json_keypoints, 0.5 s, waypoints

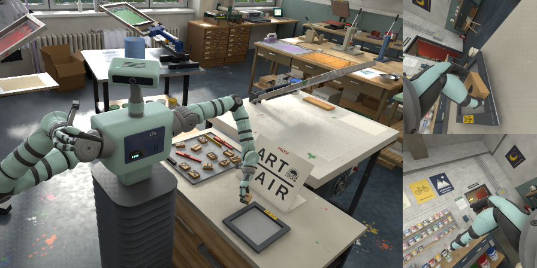R 395 -346 677, 88 48 3, 44 -82 35, 81, tips 13 -10 103, 18 89 104, 3 90 105. L 312 427 71, 35 2 -94, -41 90 -13, 55, tips 13 -6 105, 18 -73 105, 3 -74 105. Base. Camera 1043 -560 1083, -65 58 -49, 63 77 9
{"right": {"points": [290.4, -404.1, 674.0, 373.1, -304.8, 659.5, 417.7, -387.6, 695.1], "thumb": [12.6, -10.3, 103.3], "index": [17.8, 89.0, 104.3], "middle": [3.4, 89.6, 105.3]}, "left": {"points": [270.1, 424.3, 183.7, 296.6, 460.4, 66.2, 327.1, 392.7, 76.2], "thumb": [12.6, -5.8, 104.6], "index": [17.9, -72.8, 105.4], "middle": [3.3, -73.8, 105.1]}, "base": [0.0, 0.0, 0.000]}

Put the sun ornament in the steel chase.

{"right": {"points": [290.3, -404.0, 673.7, 373.2, -304.7, 659.6, 417.7, -387.7, 694.9]}, "left": {"points": [328.5, 432.2, 174.5, 365.1, 455.1, 58.6, 369.8, 395.6, 63.8], "thumb": [13.6, -28.1, 101.5], "index": [17.6, -60.3, 104.6], "middle": [3.5, -65.7, 104.1]}, "base": [0.1, 0.0, 0.000]}
